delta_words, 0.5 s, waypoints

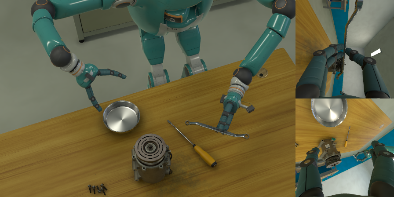R -205 1496 1028, 66 74 -14, 58 -38 72, 126, tips 0 -75 146, 12 74 147, -12 74 147. L 195 1522 876, -41 5 -91, -1 -100 -5, 1, tips 0 9 145, 12 -9 146, -12 -9 146. Camera 1729, -4 83 55, 100 4 0

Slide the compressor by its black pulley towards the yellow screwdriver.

R right 63 near 143 tipnear 32 ccw 2 tipright 15 L right 0 close 1t500488495i500511495m500512495
